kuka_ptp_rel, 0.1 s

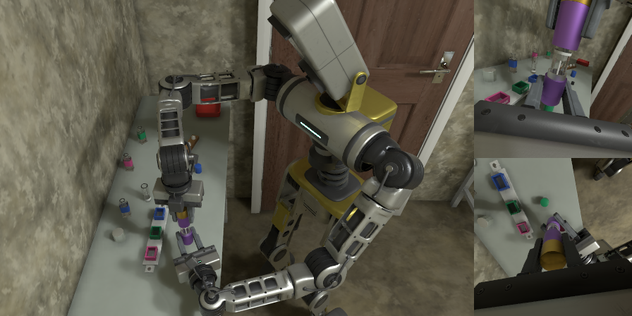R joints 95 21 -87 86 -86 95 -164, 472 -59 187, 0 0 -100, -76 66 0, 31. L joints 37 4 -27 58 -72 82 -89, 470 -65 99, -22 -98 0, -98 22 1, 30. Torso joints 467. Base. Camera 688 492 969, -41 -58 -71, -82 58 -1

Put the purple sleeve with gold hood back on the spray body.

R: PTP_REL {A1 -0.54, A2 0.04, A3 -0.34, A4 0.10, A5 -0.46, A6 -0.56, A7 0.01}
R: GRIP(21.0)
L: GRIP(0.0)
